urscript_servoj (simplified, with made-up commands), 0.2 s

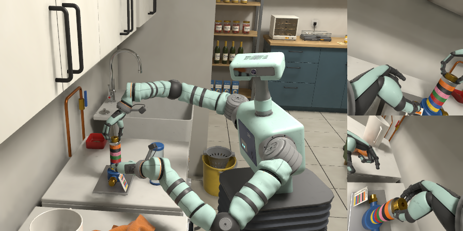R joints 99 55 -65 84 102 -81 54, 636 -123 198, 0 0 -100, 92 39 0, 28, tips 13 18 105, 20 60 105, 5 58 105. L joints 54 36 -29 102 58 -53 102, 614 20 149, 14 -90 -41, -99 -15 0, 41, tips 13 -3 104, 12 -76 105, 5 -37 62. Torso joints 194. Base. Camera 642 1285 832, -16 -92 -36, -99 16 2
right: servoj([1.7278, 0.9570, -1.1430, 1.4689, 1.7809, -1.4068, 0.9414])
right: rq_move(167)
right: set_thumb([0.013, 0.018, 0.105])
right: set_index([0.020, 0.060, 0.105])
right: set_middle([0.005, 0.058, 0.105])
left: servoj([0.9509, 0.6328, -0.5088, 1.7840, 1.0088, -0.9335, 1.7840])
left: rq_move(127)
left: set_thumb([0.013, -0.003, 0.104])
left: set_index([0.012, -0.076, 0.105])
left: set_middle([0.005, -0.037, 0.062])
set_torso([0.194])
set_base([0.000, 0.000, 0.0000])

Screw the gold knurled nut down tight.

right: servoj([1.8015, 0.9382, -1.2453, 1.5020, 1.7064, -1.5113, 1.3495])
right: rq_move(228)
right: set_thumb([0.013, 0.027, 0.103])
right: set_index([0.020, 0.056, 0.104])
right: set_middle([0.005, 0.054, 0.104])
left: servoj([0.9506, 0.6332, -0.5089, 1.7820, 1.0101, -0.9313, 1.7816])
left: rq_move(128)
left: set_thumb([0.012, -0.003, 0.104])
left: set_index([0.013, -0.075, 0.105])
left: set_middle([0.005, -0.036, 0.062])
set_base([0.000, 0.000, -0.0005])
